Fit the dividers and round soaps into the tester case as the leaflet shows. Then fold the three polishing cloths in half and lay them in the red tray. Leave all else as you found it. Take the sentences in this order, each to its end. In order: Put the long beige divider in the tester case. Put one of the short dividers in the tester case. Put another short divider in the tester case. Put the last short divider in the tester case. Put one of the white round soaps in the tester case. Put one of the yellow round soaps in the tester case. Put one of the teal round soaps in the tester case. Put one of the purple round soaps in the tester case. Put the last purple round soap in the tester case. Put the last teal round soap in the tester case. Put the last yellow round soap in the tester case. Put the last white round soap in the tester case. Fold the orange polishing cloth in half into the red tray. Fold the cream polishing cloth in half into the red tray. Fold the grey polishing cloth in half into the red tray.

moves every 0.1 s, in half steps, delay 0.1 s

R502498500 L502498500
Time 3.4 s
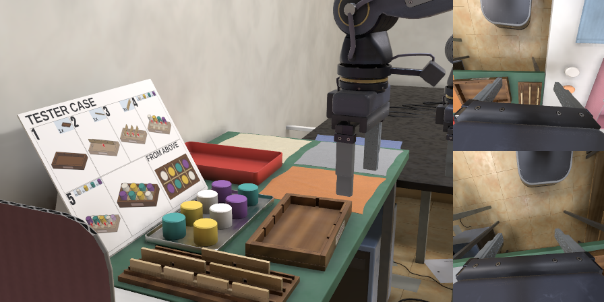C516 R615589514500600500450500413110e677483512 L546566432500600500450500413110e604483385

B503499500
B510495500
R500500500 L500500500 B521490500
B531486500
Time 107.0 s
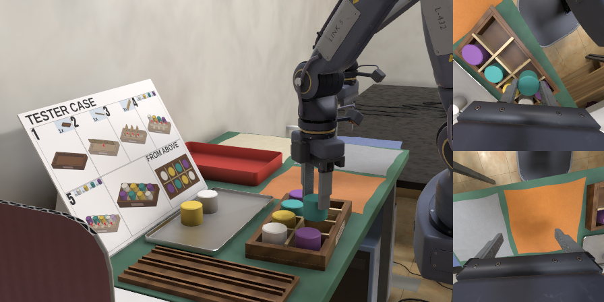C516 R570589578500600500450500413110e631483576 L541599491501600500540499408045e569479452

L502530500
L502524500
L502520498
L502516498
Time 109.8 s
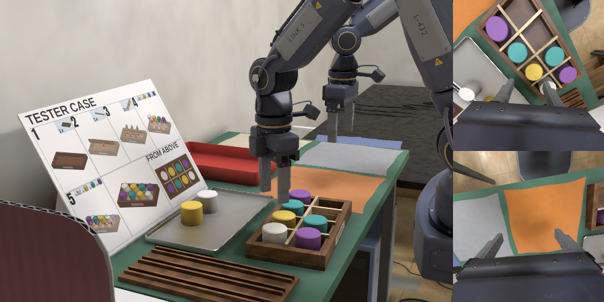C516 R570589578500600500450500413110e631483575 L520598499501600499540499408061e559484460

L422500531
L422500531
L420500531
L424500529
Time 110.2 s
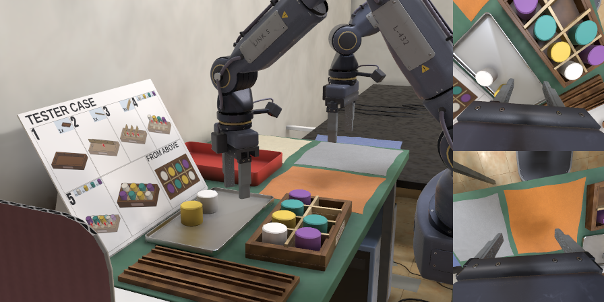C516 R570589578500600500450500413110e632483575 L502598506501600500540500408061e550491467

L428498528
L434500526
L449510520
L464522514
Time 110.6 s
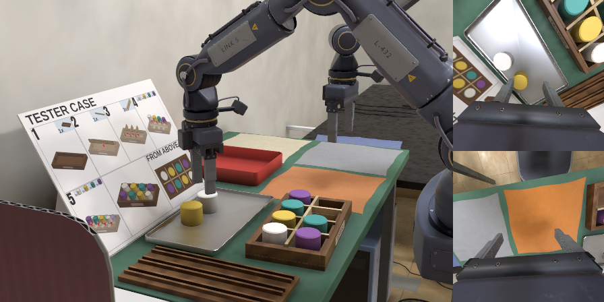C516 R570589578500600500450500413110e632483575 L486598513501600500540500408061e542500474

L483532506
L496538502
L500536500
L502530498
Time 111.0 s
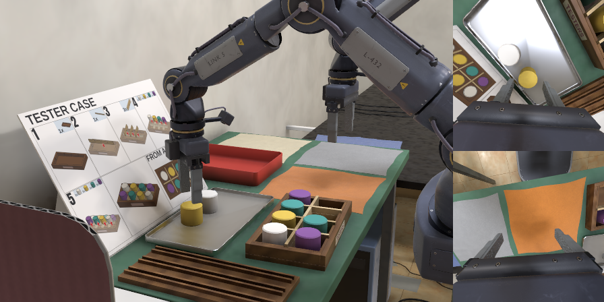C516 R570589577500600500450500413110e632483575 L481605515501600500540500408061e537506477

L502522498
L502516498
L502508500
hold
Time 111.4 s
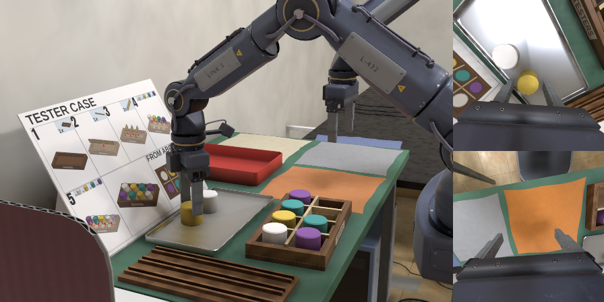C516 R570589577500600500450500413110e632483575 L481610515501600500540500408061e535508478

hold
hold
L500498498500500500478
hold
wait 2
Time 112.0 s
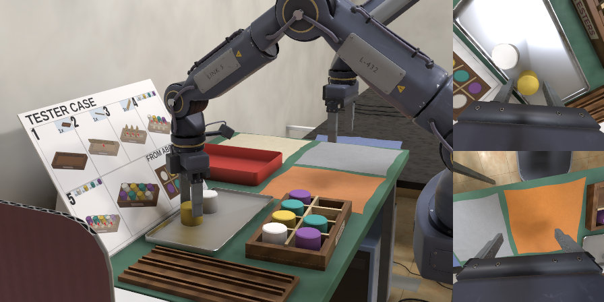C516 R570589577500600500450500413110e632483575 L481611515501600500540500408057e535509478

hold
hold
L502498500500500500493
L502498500500500500504
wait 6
L502488498
L502476498
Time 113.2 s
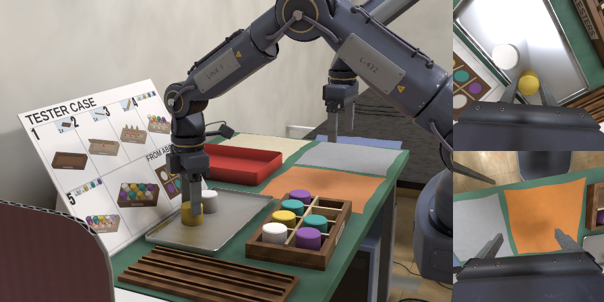C516 R570589577500600500450500413110e632483575 L481611515501600500540500408045e535509478

L502462498
L502452498
L504442498
L514438498
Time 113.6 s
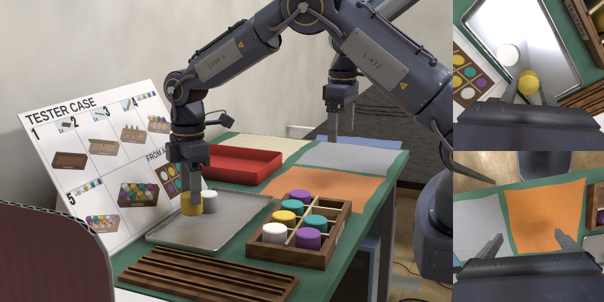C516 R570589577500600500450500413110e632483575 L481603515501600500540500408045e537505477

L539454495e525464479
L563476491
L578490489
L582496488
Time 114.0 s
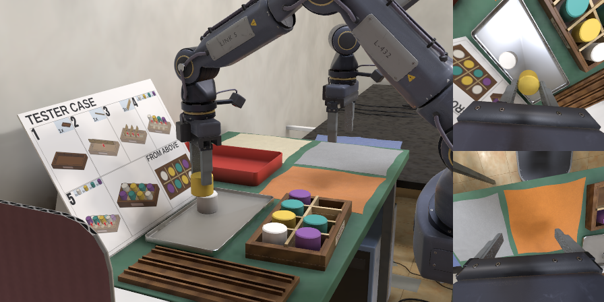C516 R570589577500600500450500413110e631482575 L489594514500600500540500408045e544497472

L586498486
L588498486
L586496488
L584498488
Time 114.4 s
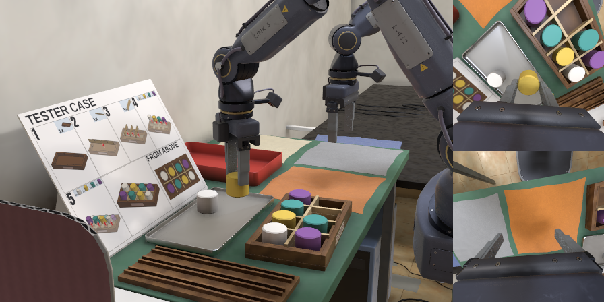C516 R570589577500600500450500413110e631482575 L507594511500600500540500408045e553488468

L580498487
L576498487
L574498489
L572498488
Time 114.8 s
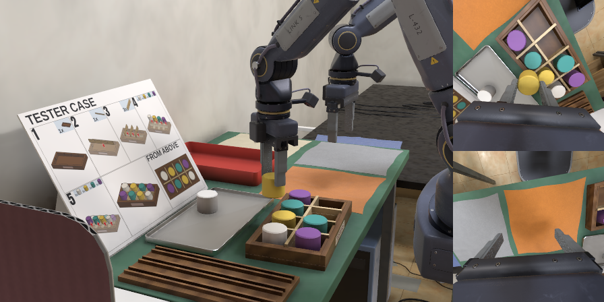C516 R570589578500600500450500413110e631482576 L525594508500600500540500408045e562482463

L568498490
L563498491
L555502492
L545508491
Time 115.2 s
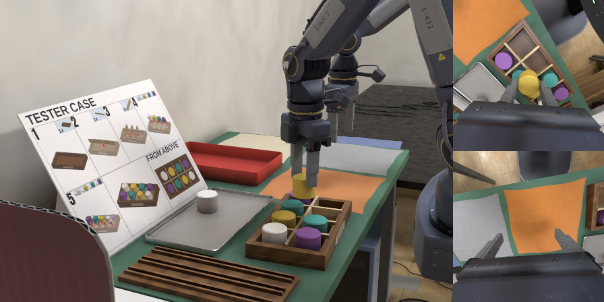C516 R570589578500600500450500413110e631482576 L539593506500600500540500408045e568479459

L531518494
L521526496
L510532499
L504536498
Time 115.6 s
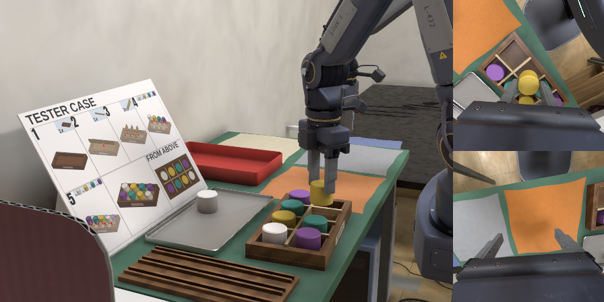C516 R570589578500600500450500413110e631482576 L547597505501600500540500408045e569479460

L502534498
L502528498
L500524498
L500520498
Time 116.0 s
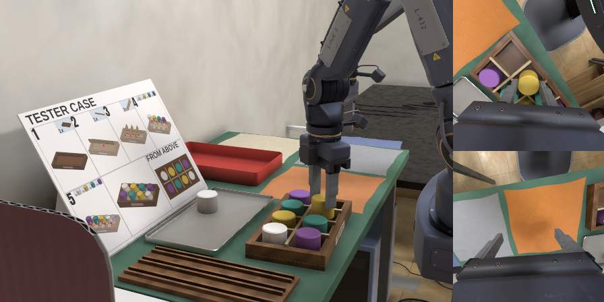C516 R570589578500600500450500413110e631482576 L547605505501600500540499408045e566481467

L502516498
L502512500
hold
hold
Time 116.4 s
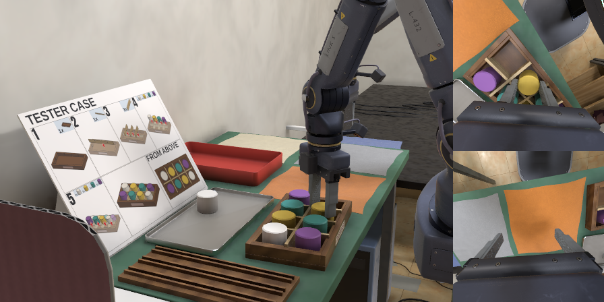C516 R570589578500600500450500413110e631482575 L547609505501600500540500408045e564482470

hold
L500500498500500500516
hold
hold
hold
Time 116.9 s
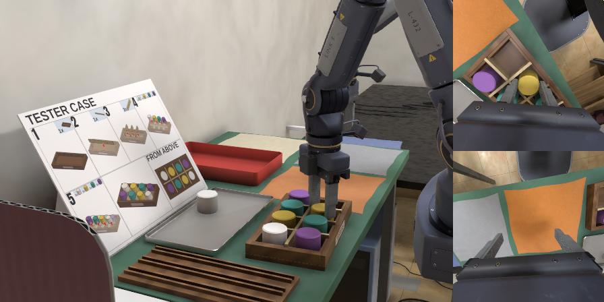C516 R570589578500600500450500413110e631482576 L547609505501600500540500408050e564483470

hold
hold
L502488500
L502476500
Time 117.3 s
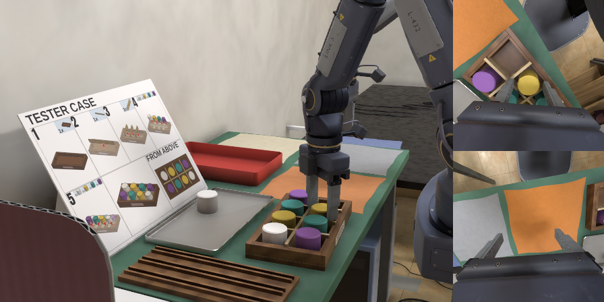C516 R570589578500600500450500413110e631482576 L547609505501600500540499408061e564483470

L502464498
L498456500
L483456506
L466466514
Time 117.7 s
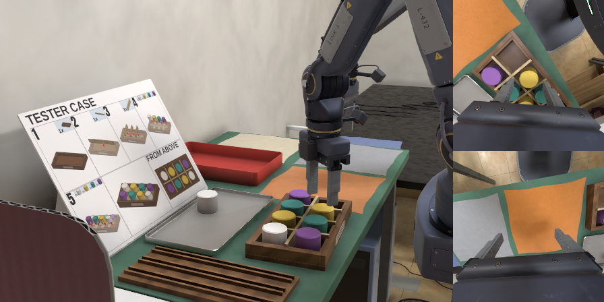C516 R570589577500600500450500413110e631482576 L546601505501600500540500408061e567480464

L445482524
L430494530
L424498531
L422500533
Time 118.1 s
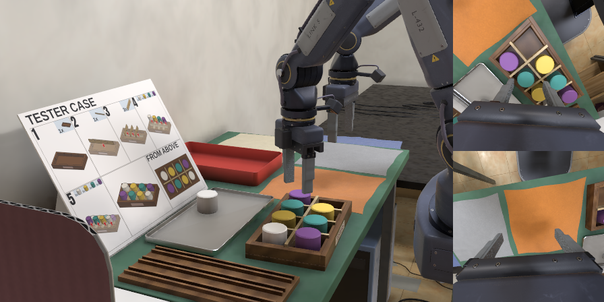C516 R570589578500600500450500413110e631482576 L533597511501600500540499408061e564482465

L422500533
L422500533
L420498533
L422500533
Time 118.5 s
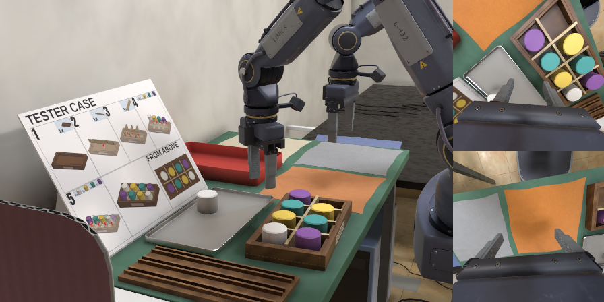C516 R570589578500600500450500413110e631482575 L515598519501600500540499408061e555488472

L426500533e459542525
L426500531
L428498530
L438500527
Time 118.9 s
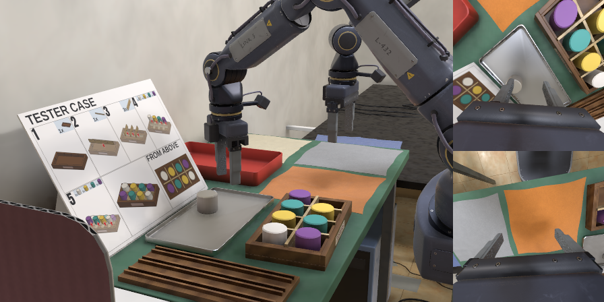C516 R570589578500600500450500413110e632483575 L498598526501600499540499408061e547497479

L453512519
L466524512
L483532508
L494536501
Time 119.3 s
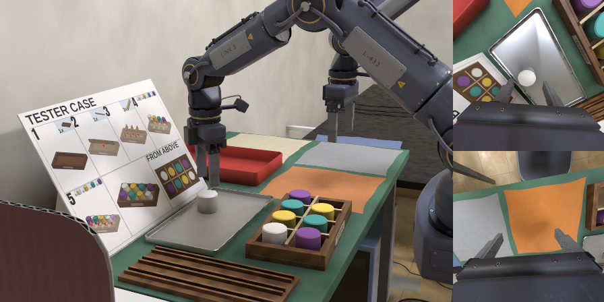C516 R570589578500600500450500413110e632483575 L489601530501600500540499408061e541505484

L500534500
L502532498
L502524498
L502516498
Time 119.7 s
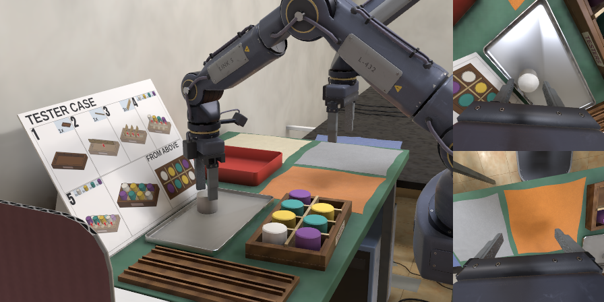C516 R570589578500600500450500413110e632483575 L488609531501600500540499408061e538509486

hold
hold
hold
L502500498500500500478
hold
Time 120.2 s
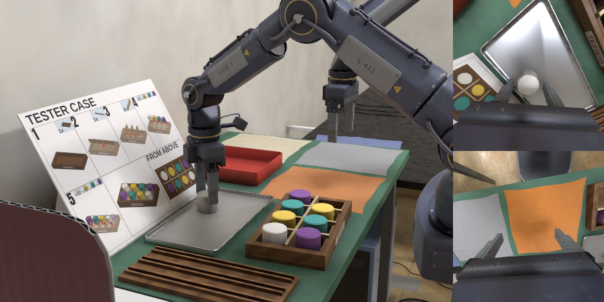C516 R570589578500600500450500413110e632483575 L489610531501600500540499408061e538510486

hold
L500498500
hold
hold
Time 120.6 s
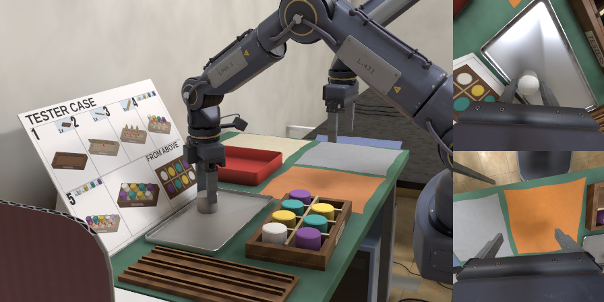C516 R570589578500600500450500413110e632483575 L488611531501600500540499408045e538510486

L502498498
hold
L502498498500500502493
L502498498500500502504
hold
